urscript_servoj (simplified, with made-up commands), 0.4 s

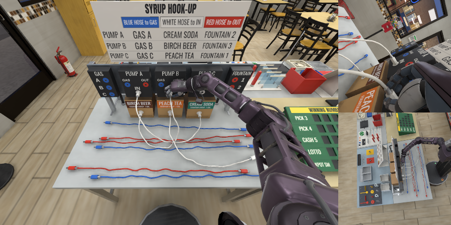R joints 63 39 -62 72 109 -45 -74, 628 -103 220, 42 25 -87, 16 92 35, 18, tips 14 27 104, 24 56 105, 5 60 105, -9 36 47, -18 35 42. Torso joints 722. Base. Head -9 49. Camera 129 -14 661, 65 -10 -75, -15 -99 0
servoj([1.0926, 0.6737, -1.0794, 1.2512, 1.9053, -0.7806, -1.2950])
rq_move(198)
set_thumb([0.014, 0.027, 0.104])
set_index([0.024, 0.056, 0.105])
set_middle([0.005, 0.060, 0.105])
set_ring([-0.009, 0.036, 0.047])
set_little([-0.018, 0.035, 0.042])
set_torso([0.722])
set_base([0.000, 0.000, 0.0000])
set_head([-0.1518, 0.8484])

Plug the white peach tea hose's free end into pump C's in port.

servoj([1.0911, 0.6723, -1.0783, 1.2482, 1.9060, -0.7808, -1.2981])
rq_move(118)
set_thumb([0.013, 0.011, 0.105])
set_index([0.020, 0.068, 0.105])
set_middle([0.005, 0.067, 0.105])
set_ring([-0.009, 0.034, 0.053])
set_little([-0.017, 0.032, 0.049])
set_base([0.000, 0.000, -0.0001])
set_head([-0.1522, 0.8471])
